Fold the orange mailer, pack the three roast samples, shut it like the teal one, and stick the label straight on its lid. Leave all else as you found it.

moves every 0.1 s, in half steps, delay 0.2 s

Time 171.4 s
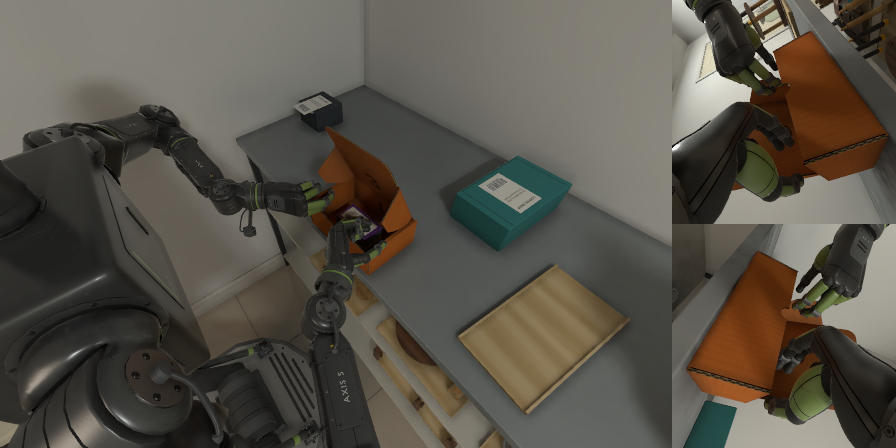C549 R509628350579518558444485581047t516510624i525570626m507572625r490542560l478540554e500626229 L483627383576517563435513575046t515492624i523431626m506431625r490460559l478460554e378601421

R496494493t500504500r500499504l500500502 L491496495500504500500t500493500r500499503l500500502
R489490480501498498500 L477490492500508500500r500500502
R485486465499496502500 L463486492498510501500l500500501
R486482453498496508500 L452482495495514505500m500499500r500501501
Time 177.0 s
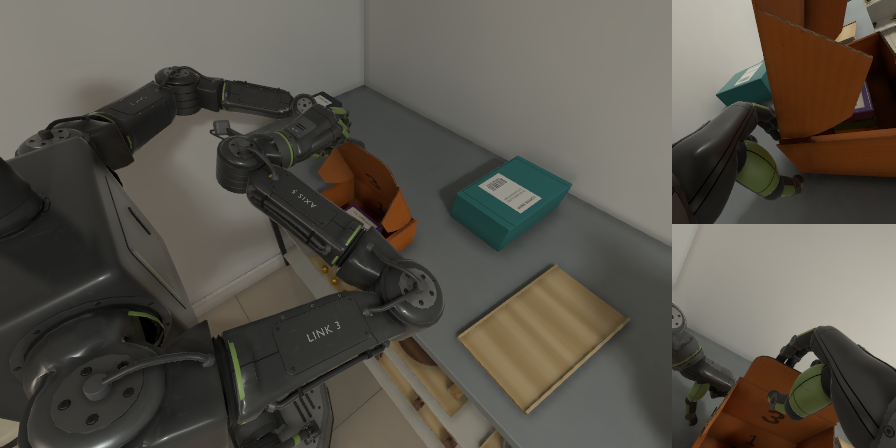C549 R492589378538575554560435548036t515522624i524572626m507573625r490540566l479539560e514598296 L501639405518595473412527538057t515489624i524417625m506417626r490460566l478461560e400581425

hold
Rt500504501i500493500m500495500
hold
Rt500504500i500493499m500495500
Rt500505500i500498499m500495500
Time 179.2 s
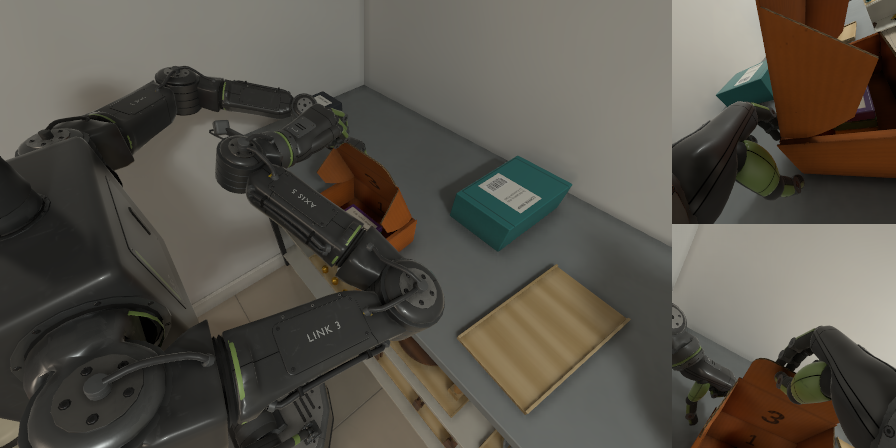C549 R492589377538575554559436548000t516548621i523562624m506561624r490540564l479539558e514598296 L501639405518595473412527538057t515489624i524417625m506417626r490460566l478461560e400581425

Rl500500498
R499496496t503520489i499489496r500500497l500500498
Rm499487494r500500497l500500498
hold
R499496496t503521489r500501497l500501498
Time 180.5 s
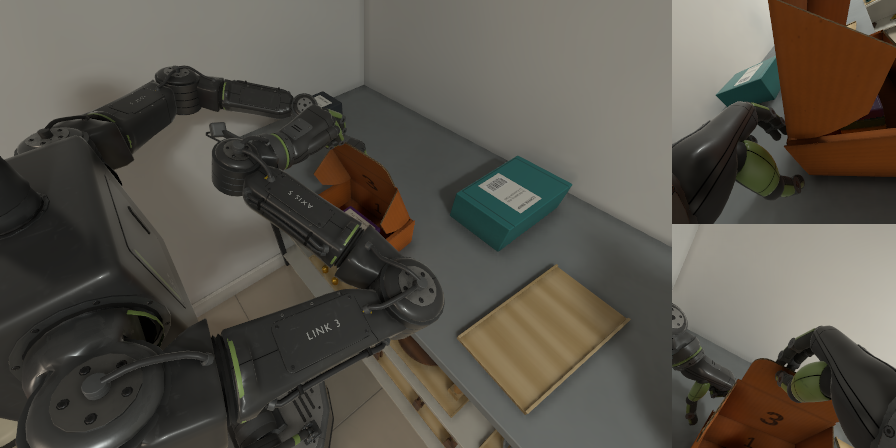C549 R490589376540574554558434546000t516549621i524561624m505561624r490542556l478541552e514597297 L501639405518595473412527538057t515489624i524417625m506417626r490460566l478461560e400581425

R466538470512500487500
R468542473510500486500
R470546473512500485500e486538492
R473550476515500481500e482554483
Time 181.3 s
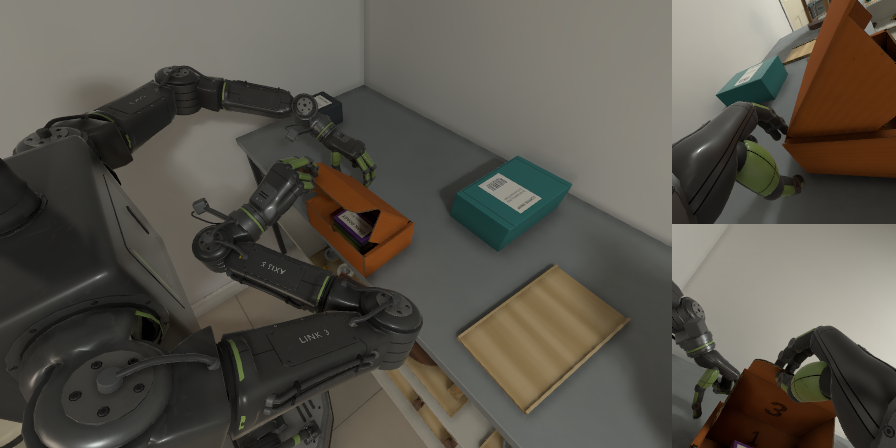C549 R478604366557546568537412529000t516548622i524561624m505561624r490543556l478542551e509612293 L501639405518595473412527538057t515489624i524417625m506417626r490460566l478461560e400581424

R505556503512500485500e480546458
R514554510e481538462
R524552517e485528469
R533550523t503524486i498491497
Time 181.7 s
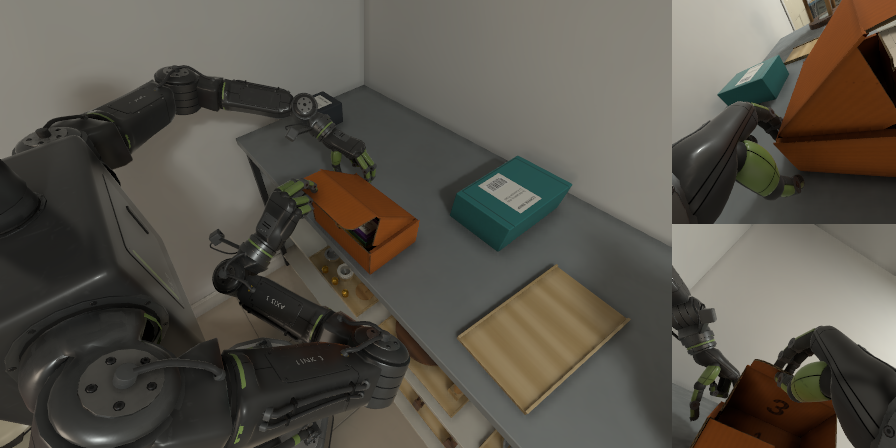C549 R477615366563527573521404517000t516548622i524561624m505562624r490543556l478542551e505624283 L501639406518595474411527538058t515489624i522415625m506417626r490460566l478461560e400581424

R535542526 Li503504500
R528530520i498491497m500485496 Li504506500
R520520511
Li505507501
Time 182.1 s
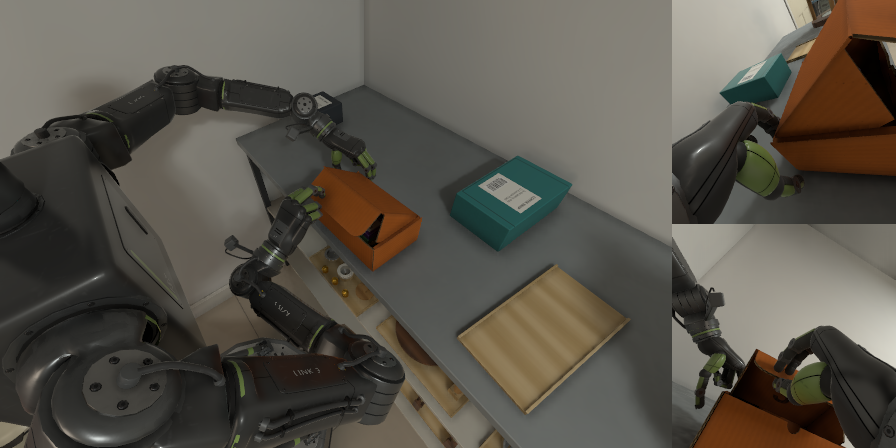C549 R481621369563524573519403515007t514539625i523559623m505564621r490543556l478542551e503627279 L501639406518595474411527536059t515489624i519413625m506417626r490460566l478461560e401581424

Li506508501
hold
R513512506t505533484i499492498m500487498 Li506509500
R510514503494502507500t504521491i499496500m500490500r500499502l501498502 Li506510500
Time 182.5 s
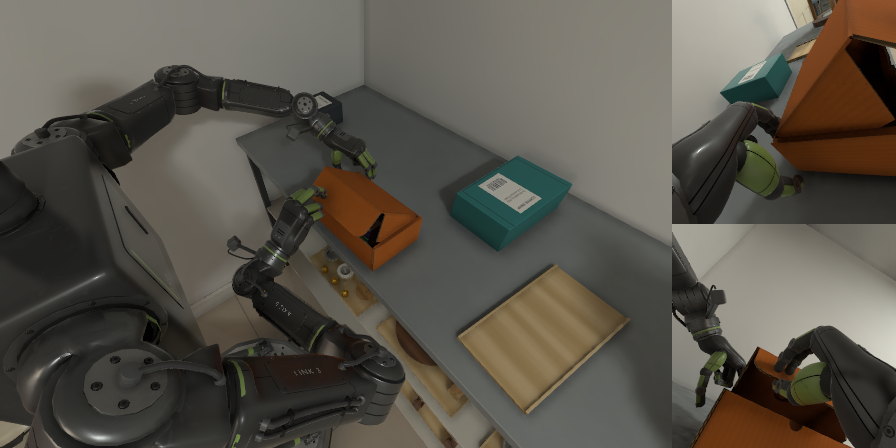C549 R482622369563524574519403515008t514538625i523559623m505564621r490543556l478542551e503627279 L501639406518595474411527536059t515489624i520414625m506417626r490460566l478461560e401581424

R508514502t502502498i500503502m501497503r500499505l501497504
R509512505495502505500t501491499i501506502m501501503r500497509l500498506 Li506510499
R511508507497502503500t501491499i501507501l500499504
R514502510t501491500i501505501m500500501 Li503504499
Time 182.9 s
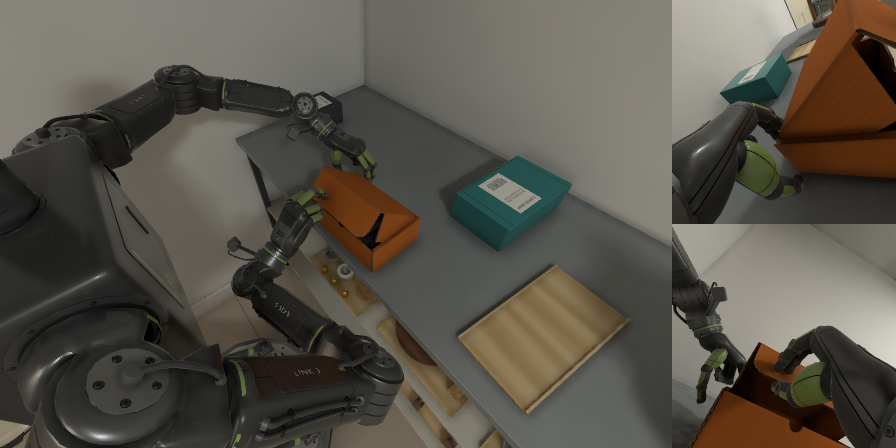C549 R482624369564525572520403516012t514536625i523560624m506566624r490542559l479540554e502628279 L501639406518595474411527536056t515489624i524419626m506417626r490460566l478461560e401581424

R518498511502500501500t500496500r500500502l501500502 Li503501500
R521498514502500499500m500501502 Li501499500
R521500514501500498500t500501500i500499500r500500501 Li500498501
R519500513501500498500l500500502 Li500497501
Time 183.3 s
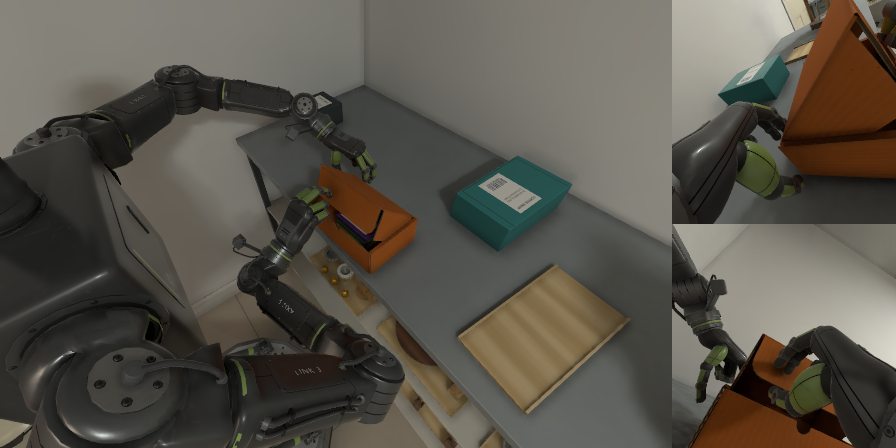C549 R484624371565524572520403515024t515527624i524566626m506565625r490540565l479539558e502628279 L501639406518595473411528537054t515489624i527423625m506417626r490460566l478461560e400581425

R518500511501500498500m501501501 Li500496501
Li500496500
hold
Rm500500499 Li500498500
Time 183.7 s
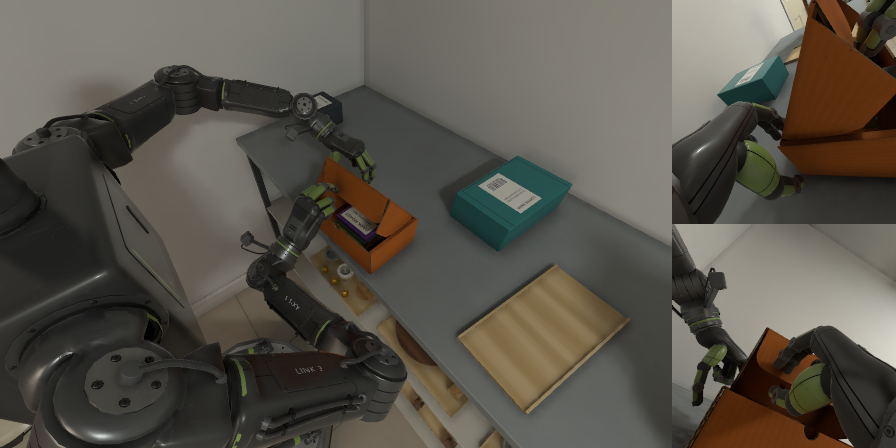C549 R488624374565522573518403514023t515528624i524565625m507566626r490540566l478539560e503627280 L501639405518595473412527538056t515489624i526420626m506417626r490460566l478461560e400581425

Li499498500
Rm499500499
Li498499500
Rm499499500
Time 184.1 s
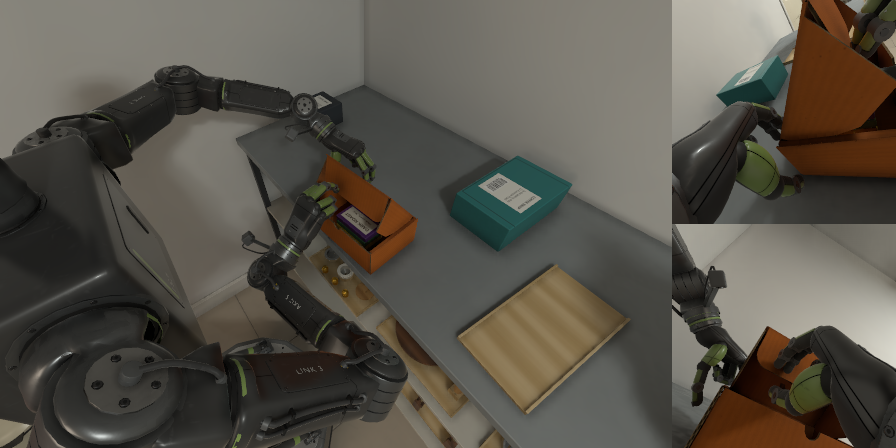C549 R488624374565523573518403514023t515528624i524565625m507567625r490540566l478539560e503626280 L501639405518595473412527538057t515489624i525417626m506417626r490460566l478461560e400581425

Li499500499
hold
hold
hold
R475482471494498509500t500488500i500513500m500512500e504498493
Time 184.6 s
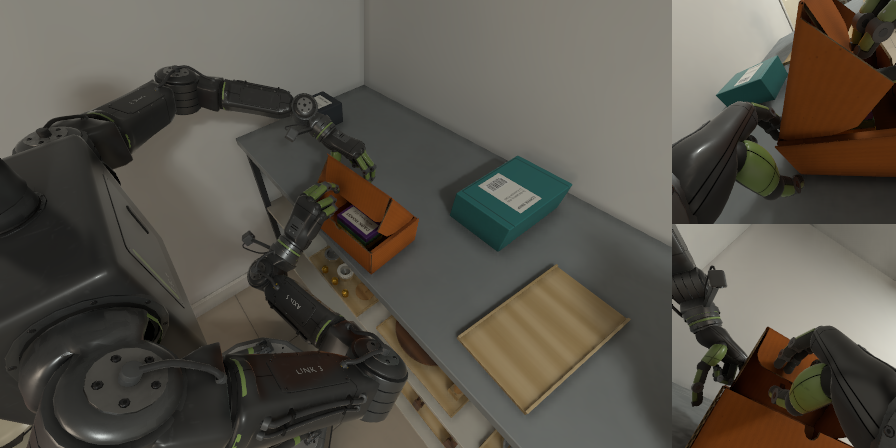C549 R488624374565523573518403514023t515528624i524565625m506566625r490540566l478539560e503626280 L501639405518595473412527538058t515489624i524416625m506417626r490460566l478461560e400581424

R448466445485496519500t500476500i500523500m500527500e504502486 Li500501501
R442454439479494523500t500475500i500525500m500530499e498506491
R451446452477492523500t500483500m500526498e495504503
R473438476474486520500m500506500e510486511
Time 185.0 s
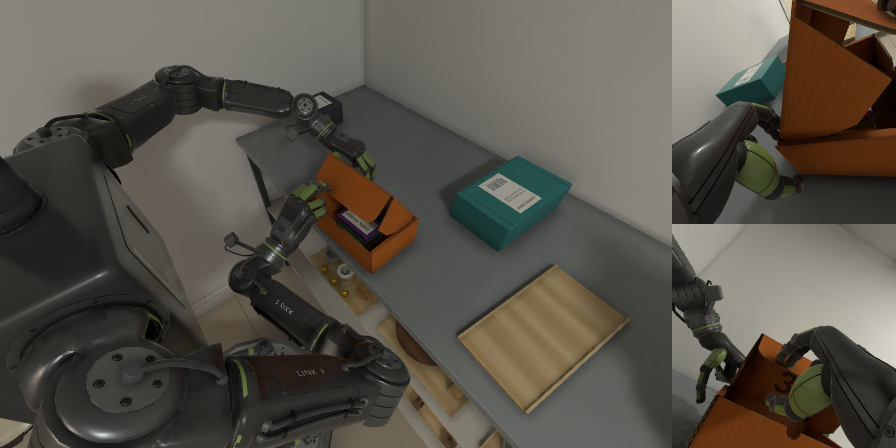C549 R481620367561534572526406522056t515512625i524582626m506585626r490540566l478539560e504626278 L501639405518595473412527538058t515489624i524416625m506417626r490460566l478461560e400581424

R496434499471478515500m500497501e532460513
R517430515470470513500m500493501e553432504
R526428526468466512500e553430494
R531430531468466510500e546434490
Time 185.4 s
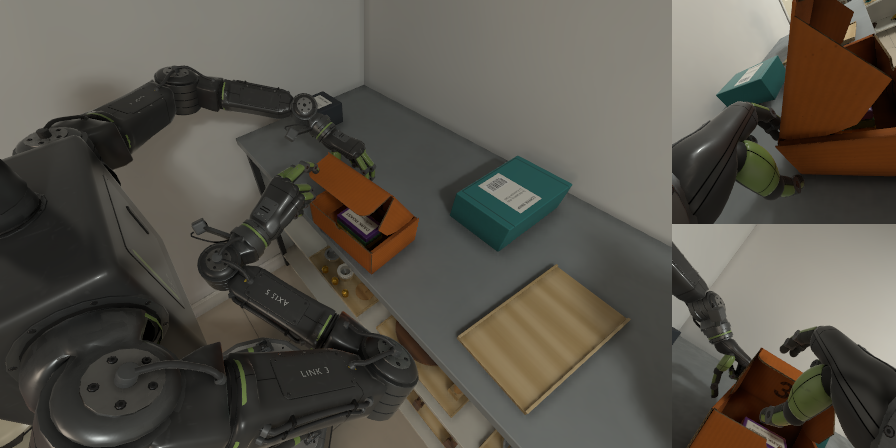C549 R476608364545556569535417545079t515500625i524593626m506596625r490540566l478539560e507623280 L501639405518595473412527538057t515489624i524417626m506417626r490460566l478461560e400581425

R535436532473468509500
R544454538481476507500
R549474542490486506500
R533490525495494503500
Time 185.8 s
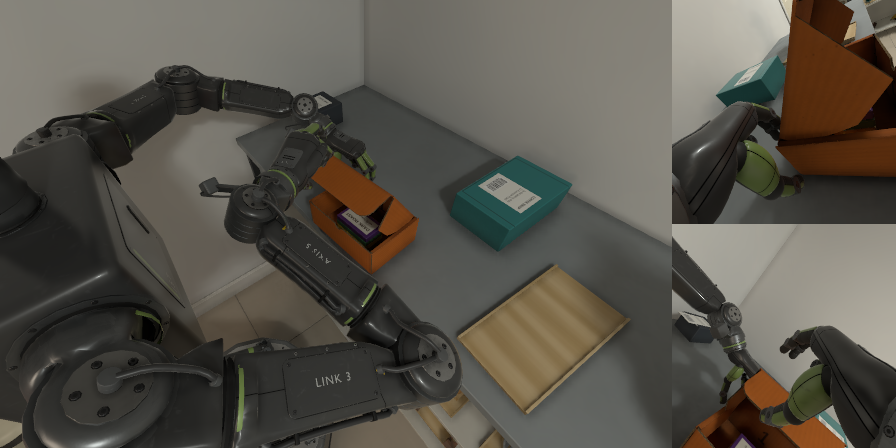C549 R483594371525573563526432569078t515500625i524593626m506594625r490540566l478539560e517607278 L501639405518595473412527538057t515489624i524417626m506417626r490460566l478461560e400581425

R513496507
hold
hold
hold
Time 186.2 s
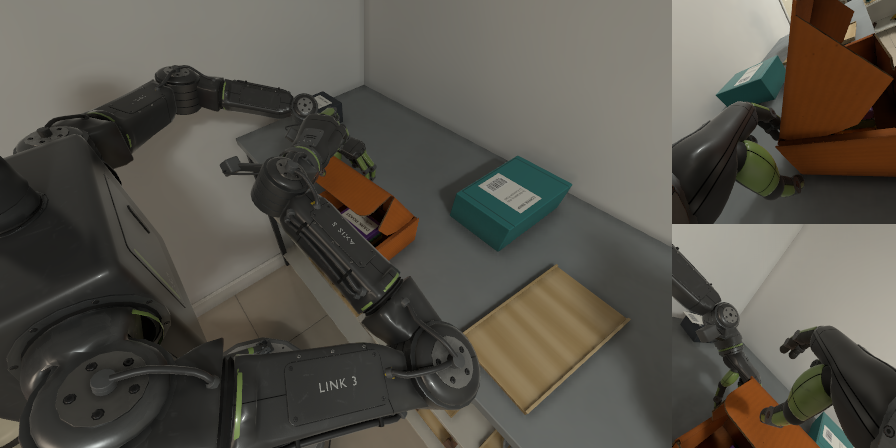C549 R488592376521576561524435572078t515500625i524593626m506594625r490540566l478539560e520601277 L501639405518595473412527538057t515489624i524417626m506417626r490460566l478461560e400581425

hold
R499502498
hold
hold
hold
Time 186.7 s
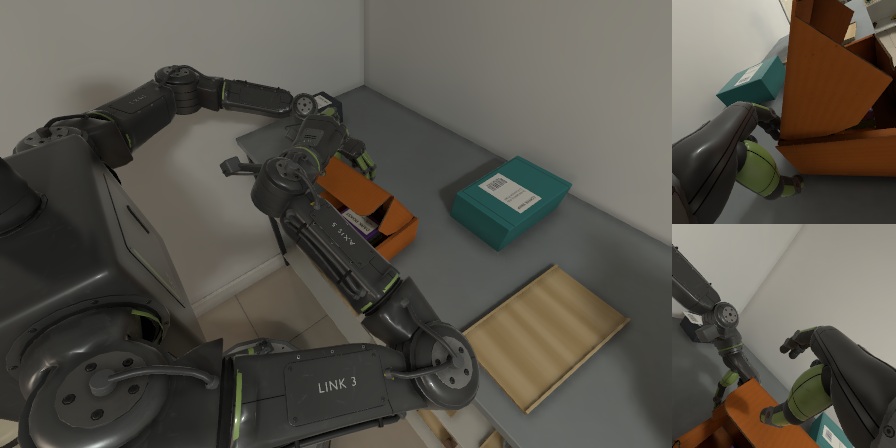C549 R488593376521576561524435572078t515500625i524593626m506594625r490540566l478539560e520602277 L501639405518595473412527538057t515489624i524417626m506417626r490460566l478461560e400581425

R497520497502498501500 L499498496500496500500
R495542497504498499500 L497498495500494500500
R490550491507498498500
R487546486509498498500e487540470
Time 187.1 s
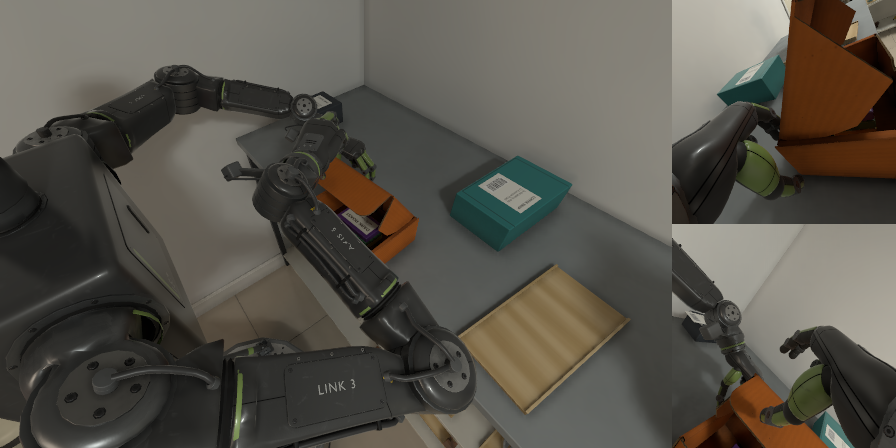C549 R488596376520576562524435572078t515500625i524593626m506594625r490540566l478539560e520603276 L501639405518595473411527536057t515489624i524417626m506417626r490460566l478461560e400581425

R491548487509500498500e486538467
R498548491509500498500
R508544502507500498500
R517540513500500500500
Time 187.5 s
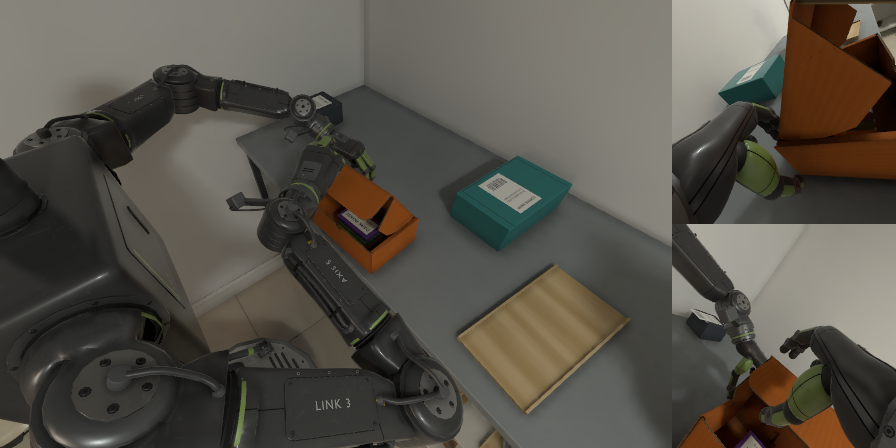C549 R486607374521571567522430568077t515501625i524593626m506594625r490540566l478539560e517613269 L500639405518595474411527536057t515489624i524417626m506417626r490460566l478461560e399581425

R523534523486500505500
R528534528473502507500
R523528523478502506500i498496501m500497501 Li502502499
Ri495491502m500495501 Li502504499
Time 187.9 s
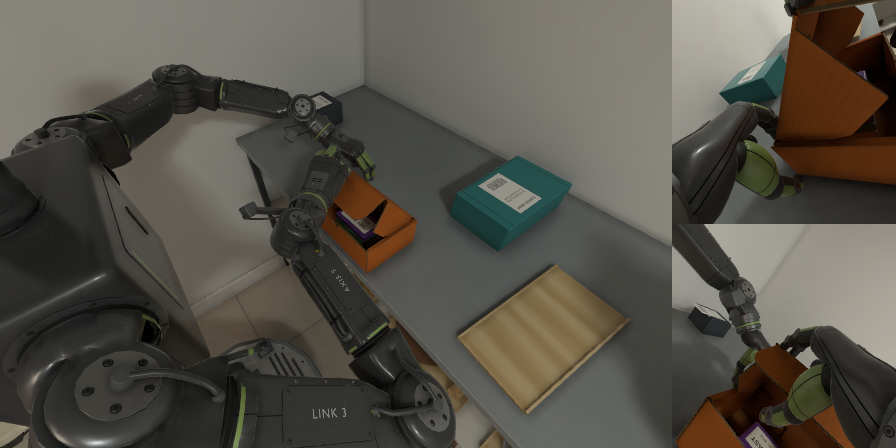C549 R489613377520573565521432570082t515501625i527599624m506596625r490540566l478539560e515616267 L501639405519595474410527535058t515489624i522415626m506417626r490460566l478461560e399580425

Rt500504500i495490502m500496500 Li502506500
Rt500511501i495486503m501493500r500500498l501500498 Li503507500
Rt500519500i496483503m501489500r500500497 L496496493501504498500i503508500
R510522501t499516500l501500497
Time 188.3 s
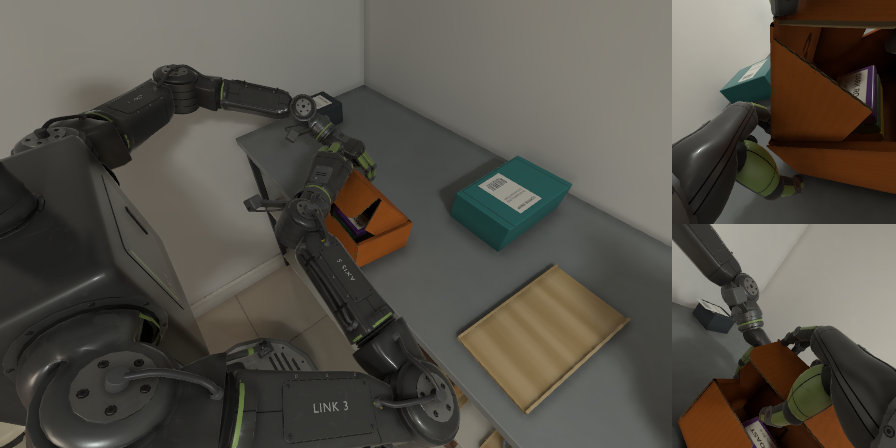C549 R490613379518575563521434572084t516502625i528603623m506598625r490540566l478539560e516614269 L501639405518595474410527534060t515489624i521413625m506417626r490460566l478461560e400580425

R501506496491504502500t499510500m501490500r500500497 Li504509500
R491488494493504502500t498502500i496485503m501491500r500500497l500500498e507486514 Li504509501
R480478489491512502500t498498500i496488502m501494500r500500497l500500498e501486535 Li504509501
R475476485486522505500t498496500i497494501m501498500r500500497l500500498e492490562 Li503507500
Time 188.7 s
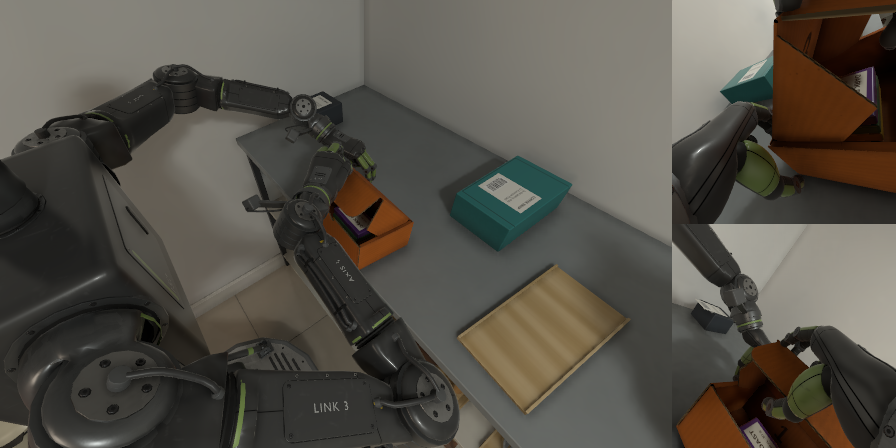C549 R489612378519575564522434571071t517512625i527600624m506596626r490540562l479539557e516614269 L501639405519595474410527534058t515489624i522416625m506417626r490460566l478461560e400580425

R473470485477528510500t499495500i498498500r500501498l500501498
R477464484468530512500t500494500i499499500l500501499 Li501502500
R489460489462526517500t500492500i500501500m500501500r500500504l500499502e487446594 Li501500500
R502462494461524521500l500499503e498422578 Li501498500
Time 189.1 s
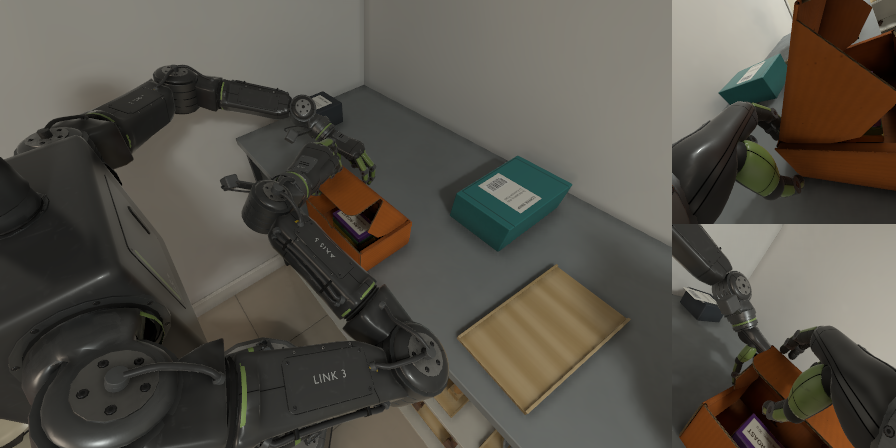C549 R485607375524583551538444574070t515507625i524592625m507592625r490540559l479540554e515612280 L501639405519595474411527536054t515489624i526423625m506417626r490460566l478461560e399581425

R514462502463522523500e507408558 Li499497500
R527466509463520523500r500500502l500500502e508406541 L501498496i498496500
R541472517464518526500r500500502e508412525 Li497496500
R548482521469516525500l500500502e507428512
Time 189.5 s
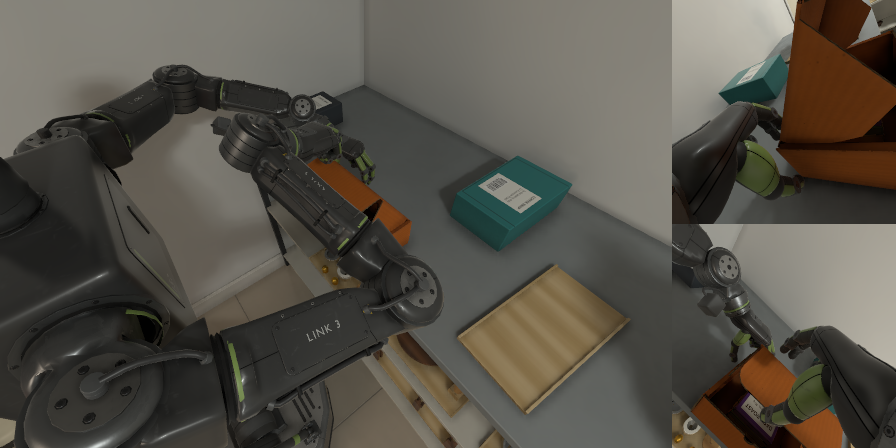C549 R486600374516596522558473577077t515501625i524593625m507593625r490540563l478539557e514597297 L500639405519595474411528536055t515489624i526421625m506417626r490460566l478461560e399581425

R532490513481508516500r500500502e502458507
R510496501494502507500e502484501
R499498496l501500501e500498500
hold
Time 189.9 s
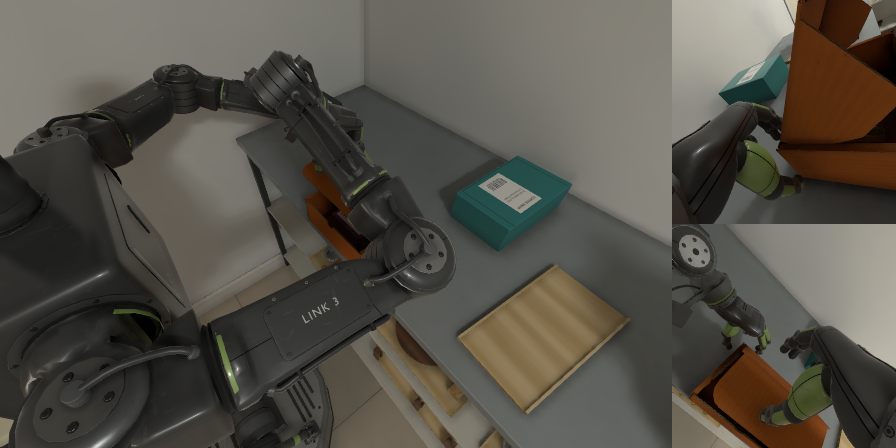C549 R493598377502600502567497574078t515500625i524593625m507593625r490540565l478539559e515582301 L501639405519595474411528536057t515489624i524418625m506417626r490460566l478461560e399580425

hold
R498518493500492500500t500503500i500495500m500495500e507502487 L494500500500506500500
R497534489500486500500e515500475 L489498503500512500500
R497538487500488500500m500495500e518496470 L491498502500510500500
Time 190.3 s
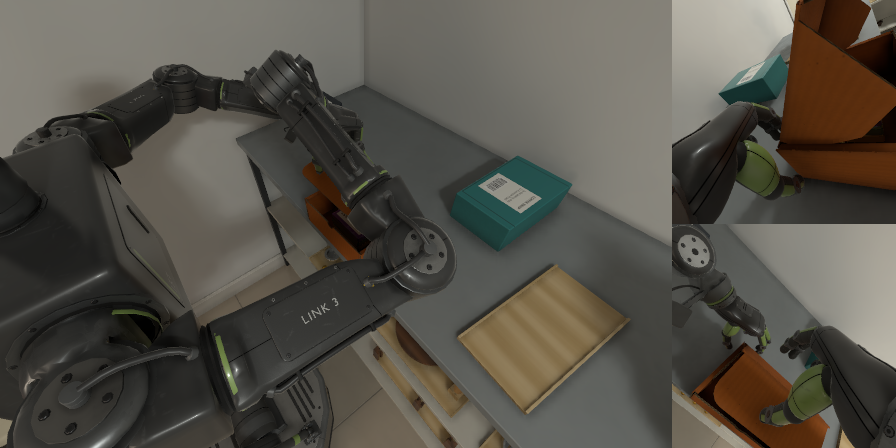C549 R493598377502600502567497574077t515500625i524593625m507593625r490540566l479539559e515581301 L500639405519595474411528536057t515489624i524418625m506417626r490460566l478461560e399580425

R497536489499492502500t500502500i500498500e515492475
R494536490502496501500t500502500
R494536492505500497500t500502500
R494538492510500492500t500499500m500499500
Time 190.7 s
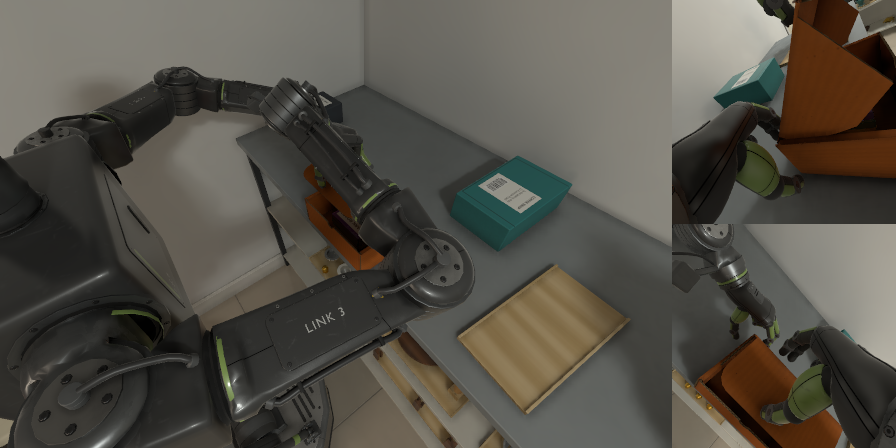C549 R492607375501600502561498579069t515504625i524588625m506587626r490540566l479539559e519580295 L499639405517595472413528541057t515489624i524418625m506417626r490460566l478461560e399582425

R498538493516500488500t500506500i500496500m500496499r500500499l500500499
R501538496518500486500r500500498l500500498
R504536499518500488500r500500497
R511536505t500506500i500495500m500497500l500500498
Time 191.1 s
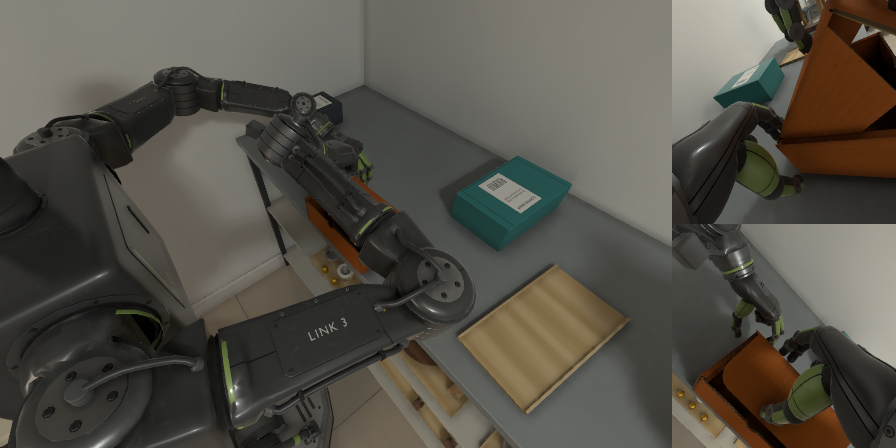C549 R492615375508599511560487579067t516504625i524587625m506585625r490540566l479539559e520586292 L499639406517595472413528541057t515489624i524417625m506417626r490460566l478461560e399582425

R514532508t500506500r499501498e495528495
R511520507t500507500i500496500m500497500l500501498
Ri500496500r500501498
R502502499i500497500r500501498l500501498
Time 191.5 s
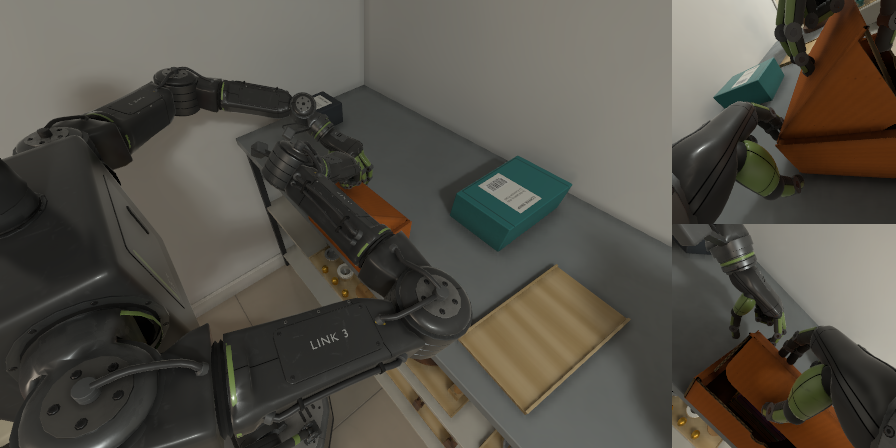C549 R494622376512598517559480578062t515507625i524584625m506582625r490541562l479539557e519592289 L499639405517595472413528541057t515489624i524417625m506417626r490460566l478461560e399582425

Rt500504500i500498500m500499500r500501498l500500498
Rt500502500i500499500m500500501
R501504496t500501500i500500501m500501500r500500501l501500500
R498510493503502497500r500499502l501500502
R494516490506502493500t500501500r500499503
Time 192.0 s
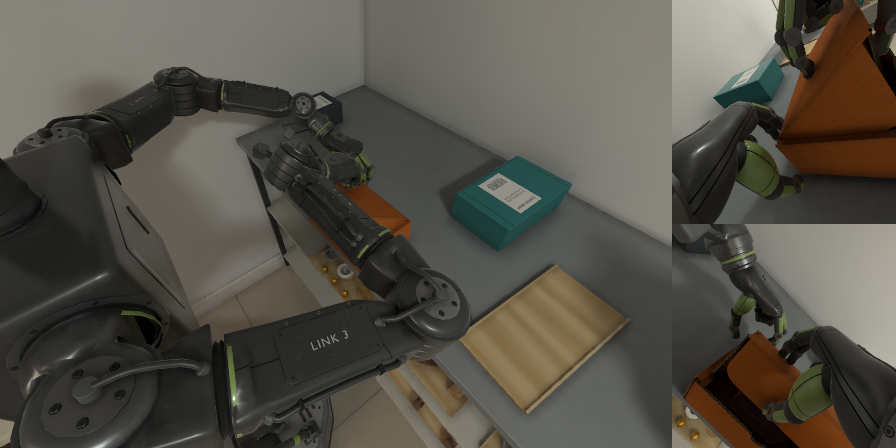C549 R494622376512598517559479578061t515507625i524584625m506582625r490542560l478540554e519593289 L499639405517595472413528541057t515489624i524417625m506417626r490460566l478461560e399582425

R490520489508500492500t500501500i500499500l500499502
R490520489508500494500t500501500r500500502l500499502
R494512492t500501500
R497506495t499502500
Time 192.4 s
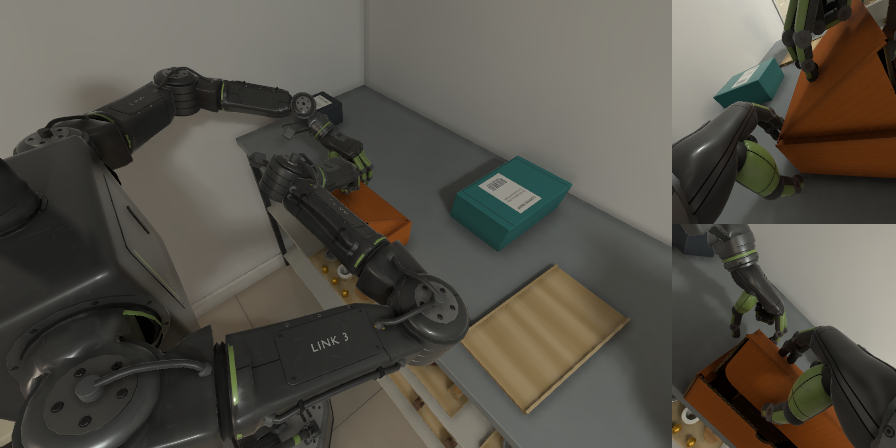C549 R493624375516596521559473576065t515505624i524586626m506584625r490541562l479540556e519595288 L499639405517595472413528541057t515489624i524417625m506417626r490460566l478461560e399582425

Rt499505500
Rt499507500i500496499m500497500r500500499l500500499
R499504496t499505500i500497500
R496508493493500504500t500501500i500499500m500499500
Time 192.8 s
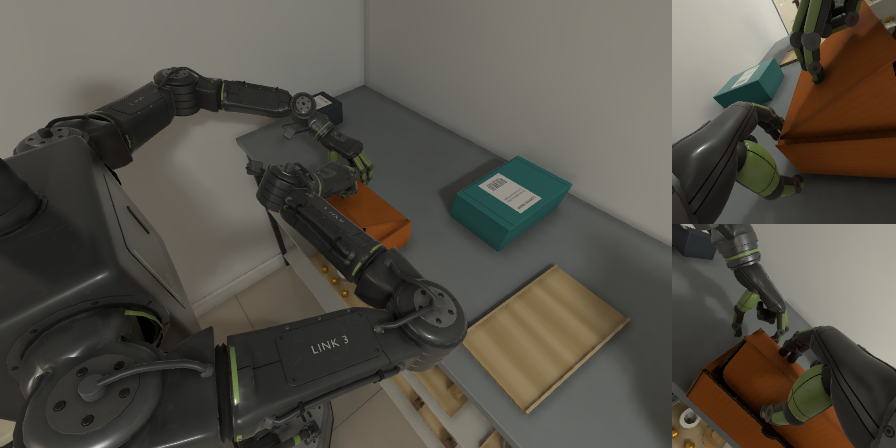C549 R492625375518596524558470576067t516504624i524587626m506585625r490541564l479539558e519596287 L499639405517595472413528541057t515489624i524417625m506417626r490460566l478461560e399582425

R491510487487500509500t500498500i500501501m500501500r500500501l500500501
R490510485485500510500t500495500i500503500m500503500r500500501
R488510484484500512500t500495500i500504500m500503500
R489510487482500514500t500489500i500512500m500515500r500500501l501500501
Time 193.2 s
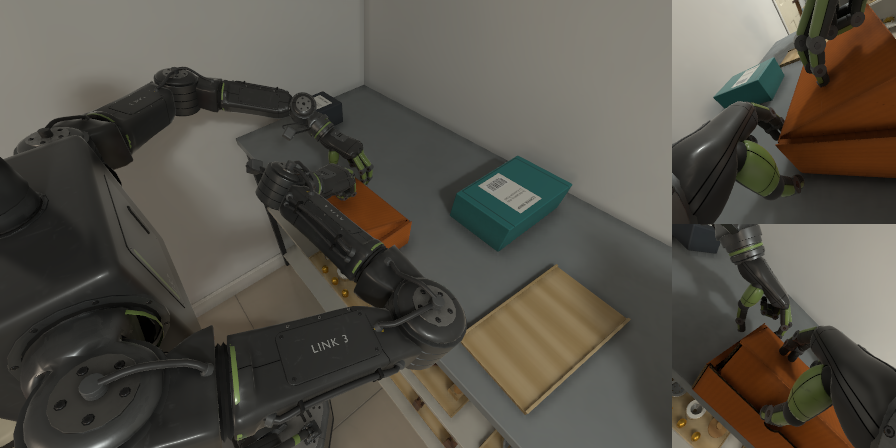C549 R491627373514597519560476577071t516503624i524589626m506588625r490541563l478539557e519597288 L499639406517595472413528541057t515489624i524417625m506417626r490460566l478461560e399582425

R491510487482500514500i499512500m500516500r500500502l501500501
R492510490482500512500t499495500i499509499m500515500
R495512495485500510500i499504499l500500501
R497514495489500510500
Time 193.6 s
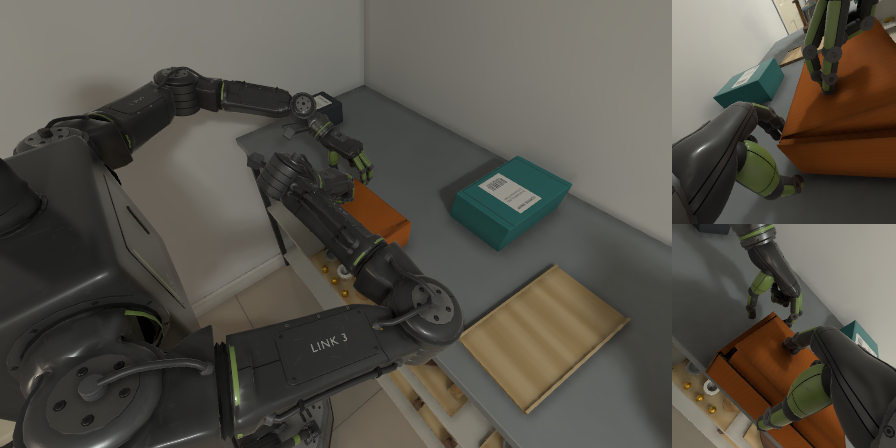C549 R488629371505600508561491579096t516492624i524603625m506604625r490541565l479539559e518596289 L499639405517595472413528541057t515489624i524417625m506417626r490460566l478461560e399582425

R499514496492500506500m500500501
R501512496i500499500m500497501
Ri501498501m500496501
R499508496m500495501
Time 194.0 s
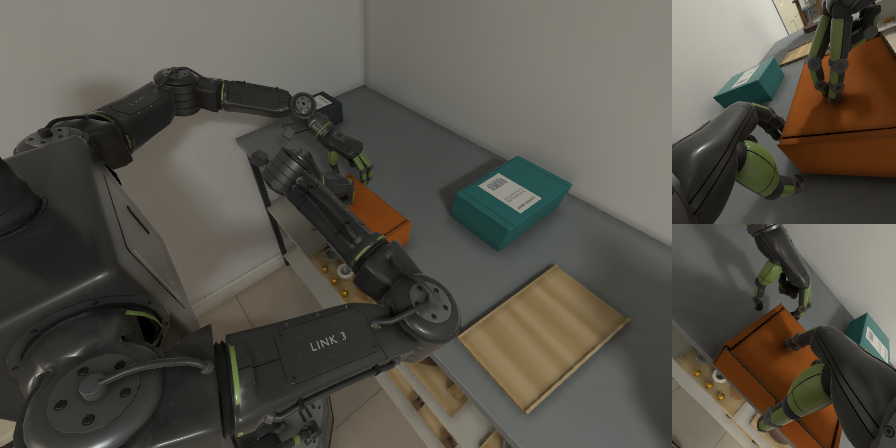C549 R487631370501600501561499579096t515492624i523604625m506609624r490541566l479539559e518597290 L499639406517595472413528541057t515489624i524417625m506417626r490460566l478461560e399582425

Rm500493502
Rm500492502
Rm500491502
R499502496t500506500i500495500m500490501 L497494503502498501500t500494500i500506500m500506500
R503482495495496503500t500512500i500489500m500485501e506482500 L483476535504492501500t500488500i500512500m500512500
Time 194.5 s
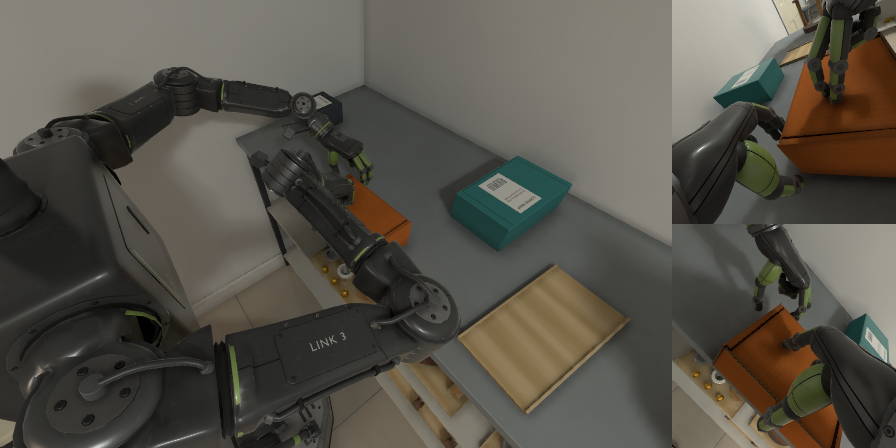C549 R487631370501600502561498579096t515492624i524602625m506609624r490541566l479539559e517597290 L499639405517595472413528541057t515489624i524417625m506417626r490460566l478461560e399582425

R508460494497490503500t500511500i500489500e512468495 L466456567505486503500t500492500i500508500m500509500
R520456493499478502500t500510499i500490499m500487500 L454448573505478503500t500492499m500504499r500500499l500500499
R534468490500464500500t500512500i500489500m500488500 L451448559506472502500t500498500i500503500m500503500r500501500l501500500
R545480487500454500500t500514500i500489500m500488500 L450452532506460500500t500497500r500501500
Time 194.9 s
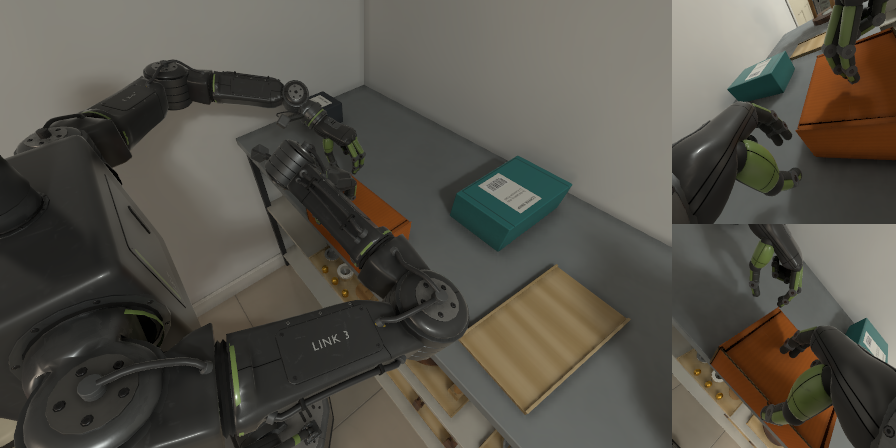C549 R489626370500600501556499583074t515504625i524591626m506594625r490541566l479539559e519594289 L494633416518596476410525535038t515480624i524427625m506427626r490460566l478461560e395578426

R549486486499448502500t500513500i500488500m500488500 L448454507506452500500t500496499i500503499m500503499r500500499
R542490488502456501500t500510500i500488500m500488500 L455462490504456499500t501482496i499509498m500509497r500500498l500500498e434438491
R533492492502464501500t500509500i500489500m500488500 L462470486502464499500t500497500i500502500m500503500r500499500l499500500
R529494493500468500500t500502500i500495500m500495500 L467476485502468499500t501492498i500504499m500505499r500499498l500500498e461468490
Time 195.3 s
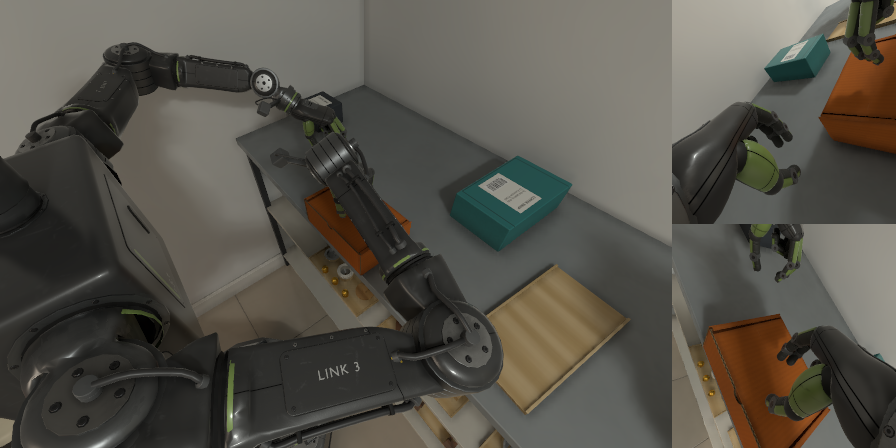C549 R498623367500600500525500597044t515519624i524577625m506579625r490541566l479539559e524591278 L483624423523596487403524507030t515475624i524430625m506430625r490460566l479461560e378569426

R533494494500468500500t500503500i500496500m500495500 L466476489502466499500t499509502i501496501m500495501r500500501l500500501e453498492
R539492492500460500500m500499500 L460472496505460497500e451522491
R545492487502452501500t501510498i499494499m500495499r500500499l500500499 L452470508507454496500i500496501
R549490486502446499500t500505499i499497499m500497499r500499500l501500500 L451472530508454494500
